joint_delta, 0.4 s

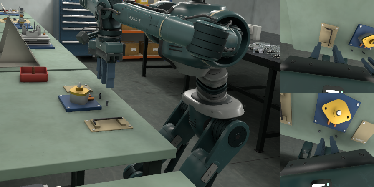R joints 106 16 -99 107 -77 82 -123, 370 -3 98, 1 -1 -100, 52 -85 1, 18. L joints 99 50 -86 111 99 -98 61, 420 204 138, 0 0 -100, -1 -100 0, 38. Torso joints 339. Base. Camera 735 1183 417, -38 -88 -29, -92 38 7

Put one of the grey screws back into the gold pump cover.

R459434471468458458423500 L513515488505506505490500 B500500500
